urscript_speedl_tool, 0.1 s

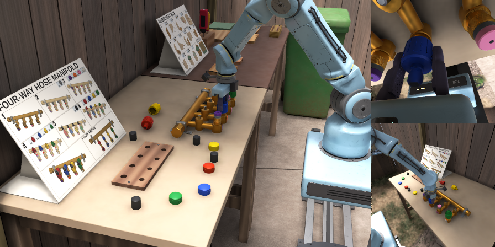R 143 595 1396, 0 100 1, 47 -1 88, 37. Camera 662, 0 44 90, 100 0 0

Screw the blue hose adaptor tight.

speedl(in_tool([-0.018, 0.003, 0.008, 0.03, -0.04, 0.65]), a=5)
rq_move(153)
